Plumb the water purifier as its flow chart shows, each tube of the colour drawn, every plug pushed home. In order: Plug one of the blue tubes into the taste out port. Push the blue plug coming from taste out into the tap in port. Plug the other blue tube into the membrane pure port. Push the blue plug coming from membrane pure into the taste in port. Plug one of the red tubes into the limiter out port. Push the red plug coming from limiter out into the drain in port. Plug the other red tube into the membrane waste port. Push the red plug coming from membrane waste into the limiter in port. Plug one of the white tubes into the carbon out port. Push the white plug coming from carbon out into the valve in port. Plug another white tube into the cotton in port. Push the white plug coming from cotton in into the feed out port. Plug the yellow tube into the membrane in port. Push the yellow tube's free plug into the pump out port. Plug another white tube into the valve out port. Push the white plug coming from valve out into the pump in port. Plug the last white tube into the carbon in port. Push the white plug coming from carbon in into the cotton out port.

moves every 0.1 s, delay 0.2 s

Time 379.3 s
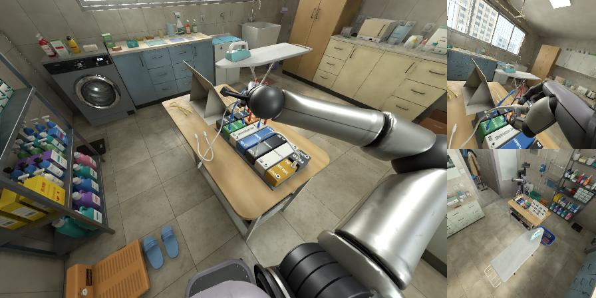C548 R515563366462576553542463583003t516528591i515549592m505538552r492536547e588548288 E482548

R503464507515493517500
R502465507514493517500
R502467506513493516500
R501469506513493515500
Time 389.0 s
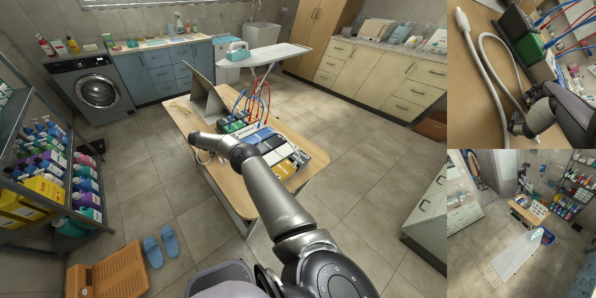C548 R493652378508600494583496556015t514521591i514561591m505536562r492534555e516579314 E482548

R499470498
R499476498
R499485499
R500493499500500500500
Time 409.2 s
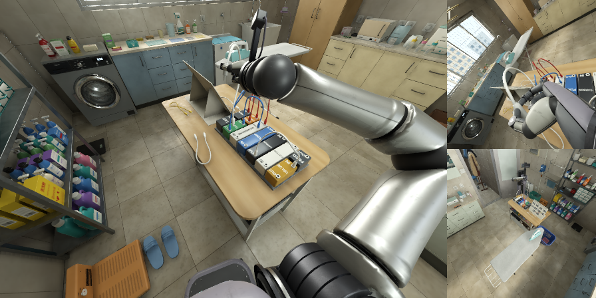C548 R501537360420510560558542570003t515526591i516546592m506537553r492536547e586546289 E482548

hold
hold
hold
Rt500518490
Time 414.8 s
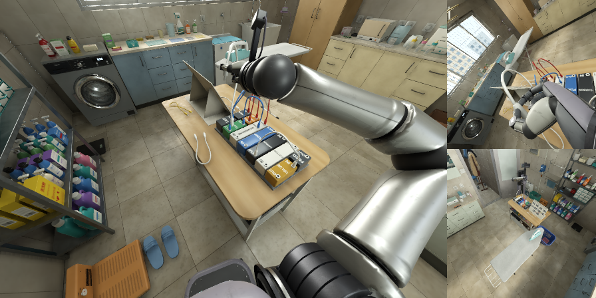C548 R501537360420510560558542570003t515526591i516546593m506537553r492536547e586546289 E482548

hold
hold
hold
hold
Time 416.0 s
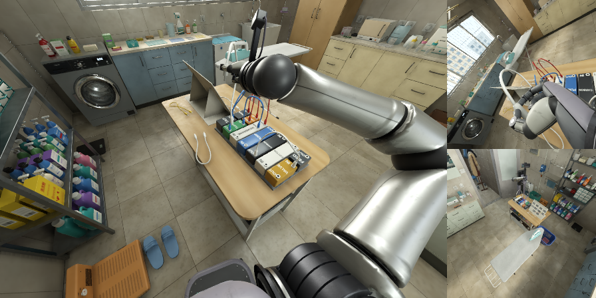C548 R501537360420510560558542570003t514526591i516546593m506537553r492536547e586546289 E482548

hold
hold
hold
hold
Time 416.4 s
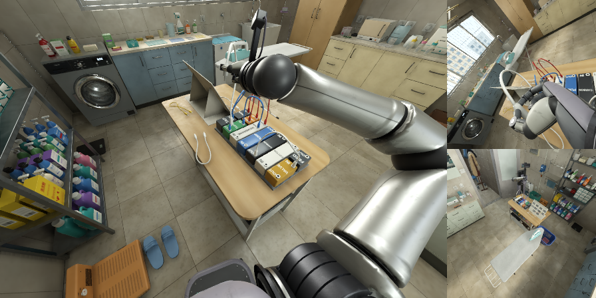C548 R501537360420510560558542570003t514526591i516546593m506537553r492536547e586546289 E482548

hold
hold
hold
hold
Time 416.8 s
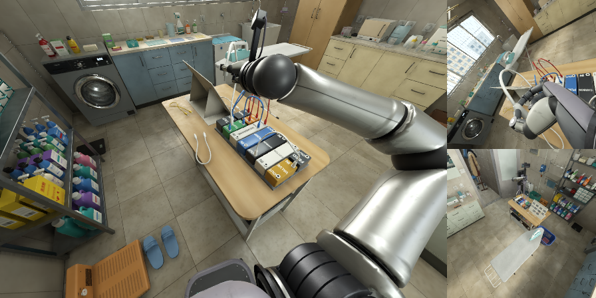C548 R501537360420510560558542570003t514526591i516546593m506537553r492536547e586546289 E482548

hold
hold
hold
hold
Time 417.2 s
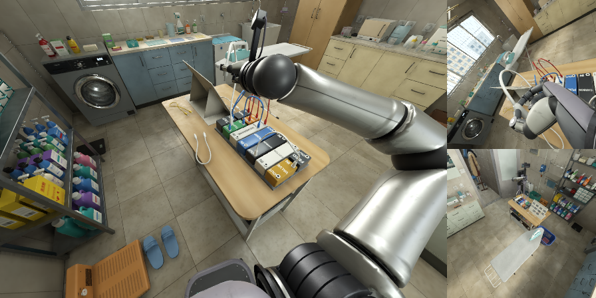C548 R501537360420510560558542570003t514526591i516546593m506537553r492536547e586546289 E482548

hold
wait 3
Rt502517491
hold
hold
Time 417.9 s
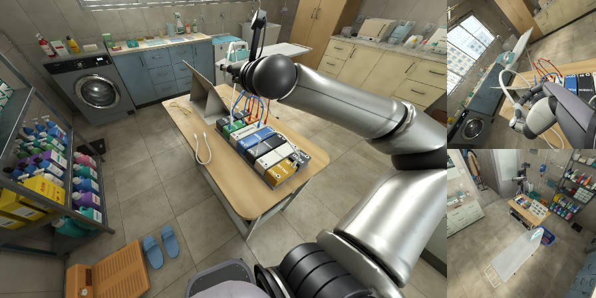C548 R501537360420510560558542570003t514526591i516546593m506537553r492536547e586546289 E482548

hold
hold
hold
hold
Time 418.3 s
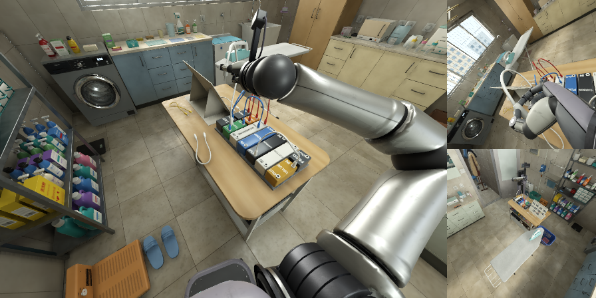C548 R501537360420510560558542570003t514526591i516546593m506537553r492536547e586546289 E482548

hold
hold
hold
hold
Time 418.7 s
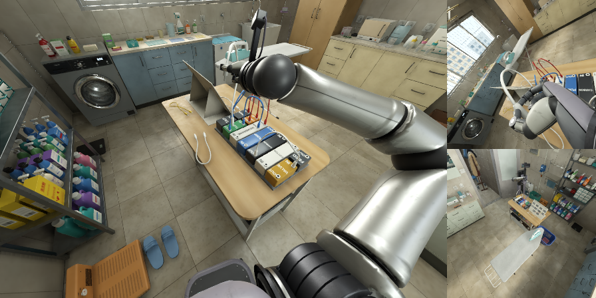C548 R501537360420510560558542570003t514526591i516546593m506537553r492536547e586546289 E482548

hold
hold
hold
hold
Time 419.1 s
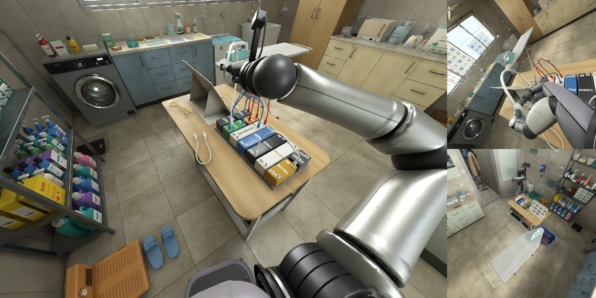C548 R501537360420510560558542570003t514526591i516546593m506537553r492536547e586546289 E482548

hold
hold
hold
hold
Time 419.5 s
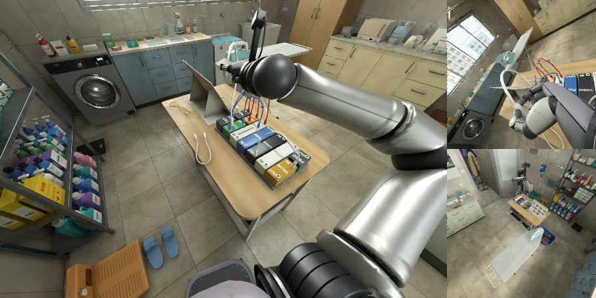C548 R501537360420510560558542570003t514526591i516546593m506537553r492536547e586546289 E482548

hold
hold
hold
hold
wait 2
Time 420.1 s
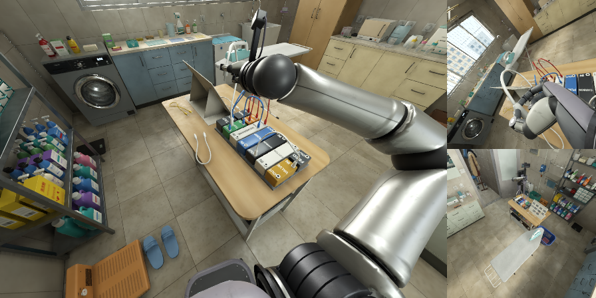C548 R501537360420510560558542570003t514526591i516546593m506537553r492536547e586546289 E482548

hold
hold
hold
hold
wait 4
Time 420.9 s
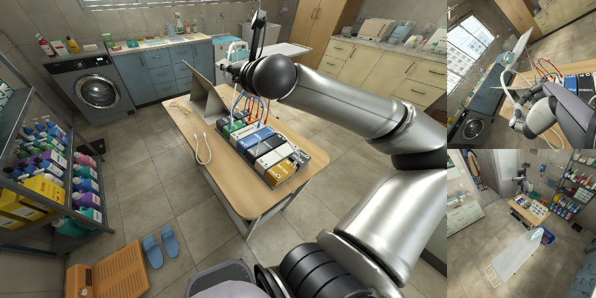C548 R501537360420510560558542570003t514526591i516546593m506537553r492536547e586546289 E482548

hold
hold
hold
hold
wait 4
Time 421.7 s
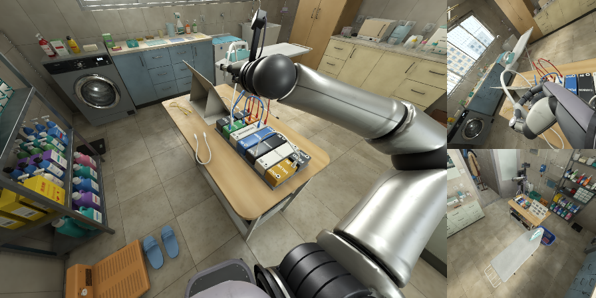C548 R501537360420510560558542570003t514526591i516546593m506537553r492536547e586546289 E482548

hold
hold
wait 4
B499499499
B493493494
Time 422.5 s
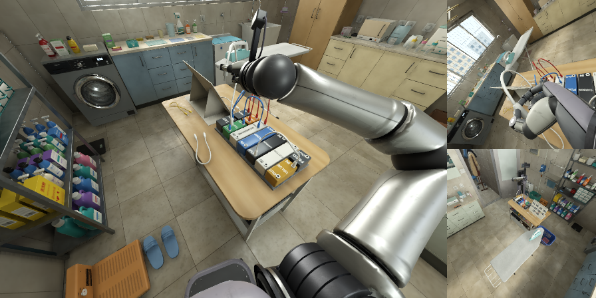C548 R501537360420510560558542570003t514526591i516546593m506537553r492536547e586546289 E482548

B482482484
R503498497500500500500 B471470474
B463462468
B460460466
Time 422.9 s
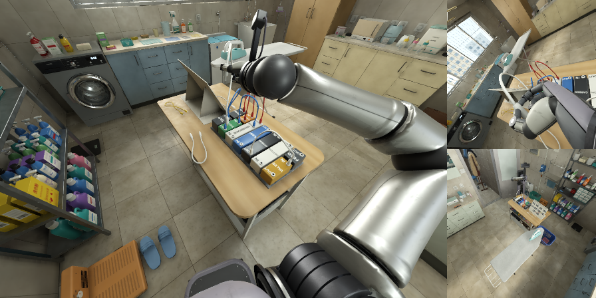C548 R502538360420511560558542570003t514526591i516546593m506537553r492536547e586546289 E482548

B463463468
B470471474
Rt502517491i504482484 B482481483
hold
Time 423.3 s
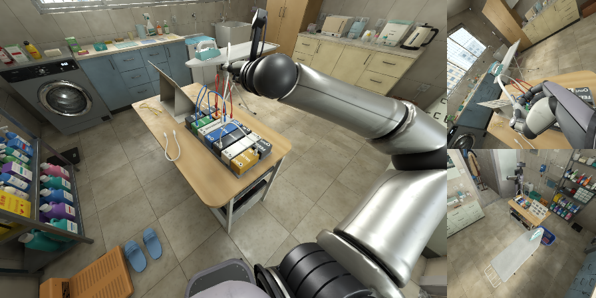C548 R501537360420510559558542570003t514526591i516546593m506537553r492536547e583546291 E482548

hold
hold
hold
hold
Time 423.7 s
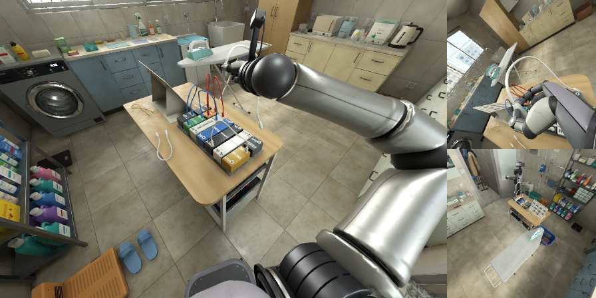C548 R501537360420511559558542570003t515526591i516546592m506537553r492536547e586546288 E482548

hold
hold
hold
hold
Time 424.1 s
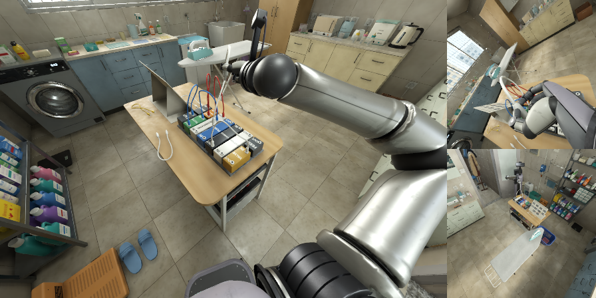C548 R501537360420511559558542570003t515526591i516546592m506537553r492536547e586546289 E482548

R499500499
hold
hold
R499499499
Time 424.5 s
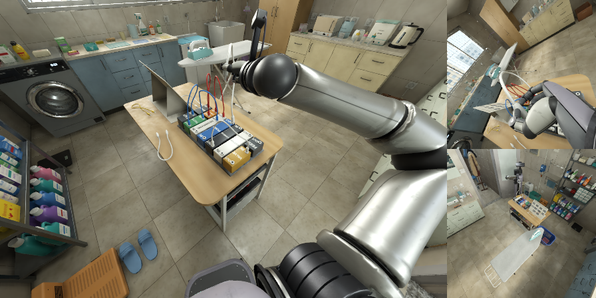C548 R501537360420511559558542570003t515526591i516546592m506537553r492536547e586546288 E482548

hold
hold
hold
hold
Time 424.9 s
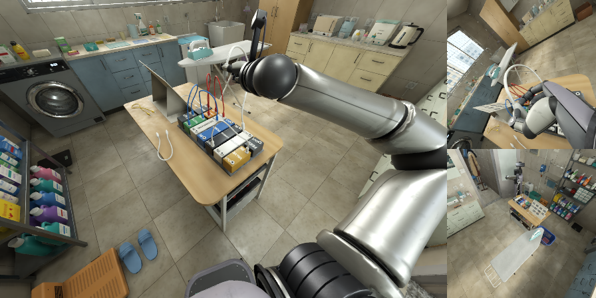C548 R501537360420511559558542570003t515526591i516546592m506537553r492536547e586546288 E482548

hold
hold
hold
hold
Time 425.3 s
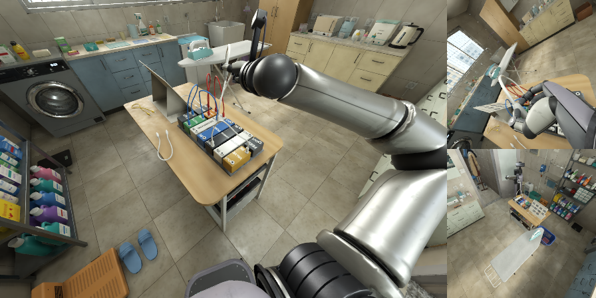C548 R501537360420511559558542570003t515526591i516546592m506537553r492536547e586546288 E482548

hold
hold
hold
hold
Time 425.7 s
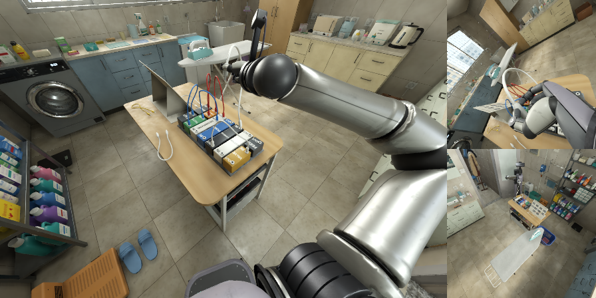C548 R501537360420511559558542570003t515526591i516546592m506537553r492536547e586546288 E482548

hold
hold
hold
hold
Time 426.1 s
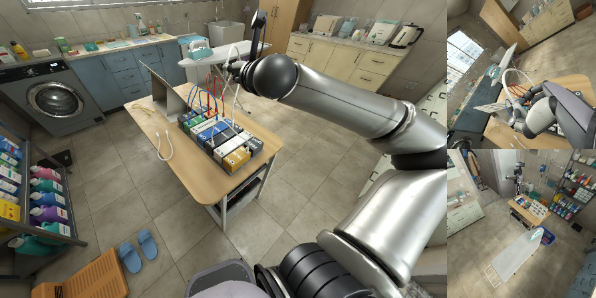C548 R501537360420511559558542570003t515526591i516546592m506537553r492536547e586546288 E482548

hold
hold
hold
hold
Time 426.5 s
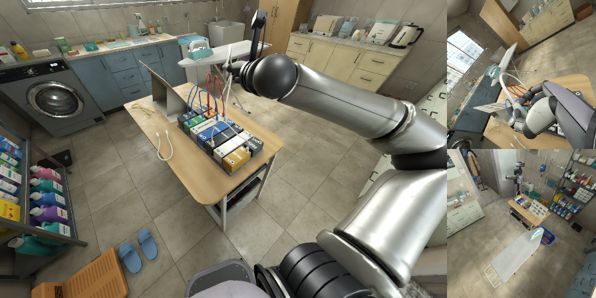C548 R501537360420511559558542570003t515526591i516546592m506537553r492536547e586546288 E482548

hold
hold
hold
hold
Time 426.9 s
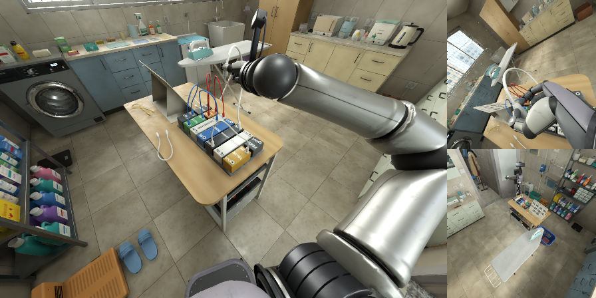C548 R501537360420511559558542570003t515526591i516546592m506537553r492536547e586546288 E482548

hold
hold
hold
hold
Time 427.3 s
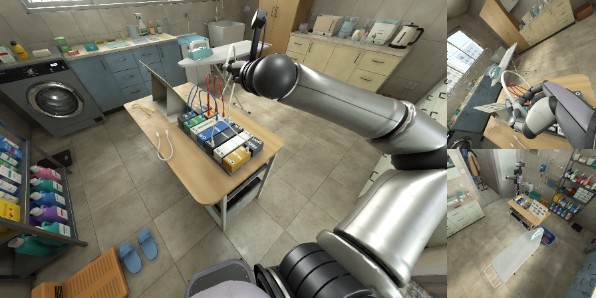C548 R501537360420511559558542570003t515526591i516546592m506537553r492536547e586546288 E482548

hold
hold
hold
hold
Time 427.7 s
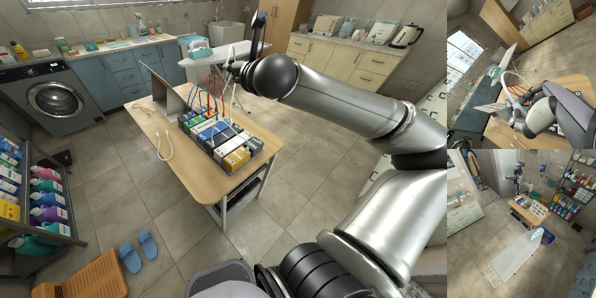C548 R501537360420511559558542570003t515526591i516546592m506537553r492536547e586546288 E482548

hold
hold
hold
hold
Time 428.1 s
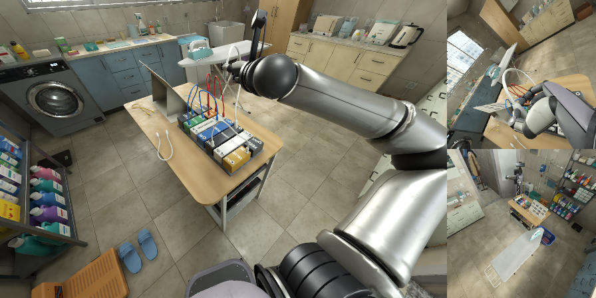C548 R501537360420511559558542570003t515526591i516546592m506537553r492536547e586546288 E482548

hold
hold
hold
hold
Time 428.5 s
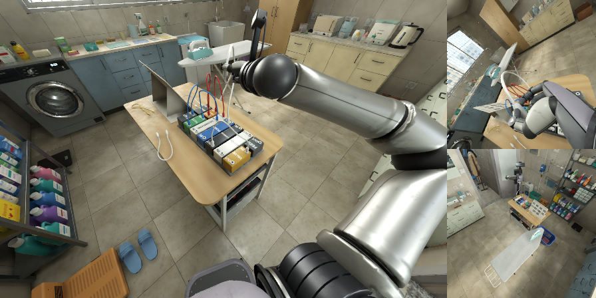C548 R501537360420511559558542570003t515526591i516546592m506537553r492536547e586546288 E482548

hold
hold
hold
hold
